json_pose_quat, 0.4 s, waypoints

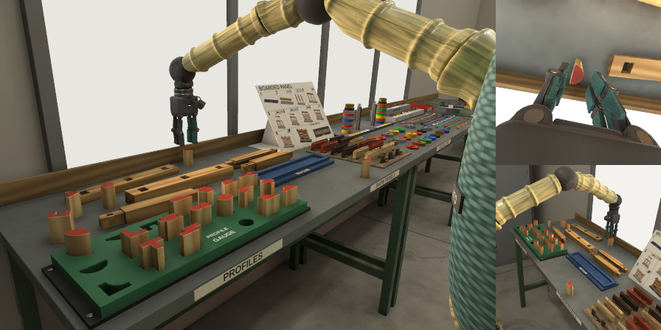R 948 -463 92, 0 0 -100, 42 91 0, 40. Base. Camera 300 518 354, 37 -88 -29, -92 -39 1
{"arm": {"position": [0.948, -0.463, 0.092], "rotation": [0.001, 0.213, 0.977, -0.001], "gripper": 0.040}, "base": [0.000, 0.000, 0.000]}

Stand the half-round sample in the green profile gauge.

{"arm": {"position": [0.948, -0.465, 0.046], "rotation": [0.001, 0.217, 0.976, -0.001]}}
